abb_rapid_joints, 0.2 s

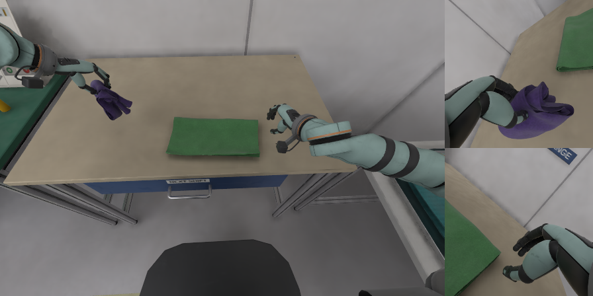R joints 40 66 -44 133 37 -73 97, 496 -176 220, 35 20 -91, 92 8 37, 29, tips 13 19 104, 17 60 105, 3 60 105. L joints 57 74 -36 88 118 -74 -1, 578 321 290, 4 -4 -100, -73 68 -5, 11, tips 11 -34 103, 18 -57 105, 3 -58 104. Torso joints 238. Base. Head -3 49. Camera 148 -5 629, 55 -3 -84, -5 -100 1
T_ROB_R: MoveAbsJ [40.5,65.8,-44.1,133.1,36.7,-73.4,97.4], vmax, fine, tool0;
T_ROB_R: g_MoveTo 28.5;
T_ROB_R: Set_thumb [12.8,18.6,104.4];
T_ROB_R: Set_index [17.4,59.8,104.9];
T_ROB_R: Set_middle [3.5,59.7,104.7];
T_ROB_L: MoveAbsJ [57.4,74.0,-35.8,88.0,118.4,-73.7,-1.0], vmax, fine, tool0;
T_ROB_L: g_MoveTo 10.7;
T_ROB_L: Set_thumb [10.7,-34.1,102.9];
T_ROB_L: Set_index [18.2,-56.8,104.7];
T_ROB_L: Set_middle [3.3,-58.0,104.4];
Set_torso [237.7];
Set_base [0.0,0.0,0.0];
Set_head [-2.9,48.6];

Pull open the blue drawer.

T_ROB_R: MoveAbsJ [40.5,65.7,-44.2,132.9,36.6,-73.4,97.3], vmax, fine, tool0;
T_ROB_R: Set_thumb [12.8,18.7,104.4];
T_ROB_R: Set_index [17.4,60.6,105.0];
T_ROB_R: Set_middle [3.5,60.3,104.8];
T_ROB_L: MoveAbsJ [57.3,73.9,-35.9,87.8,118.4,-73.6,-1.1], vmax, fine, tool0;
T_ROB_L: g_MoveTo 0.0;
T_ROB_L: Set_thumb [15.6,-52.6,94.1];
T_ROB_L: Set_index [16.9,-44.5,100.6];
T_ROB_L: Set_middle [3.4,-51.2,102.2];
Set_base [-44.8,7.4,-0.1];
Set_head [-3.0,48.8];
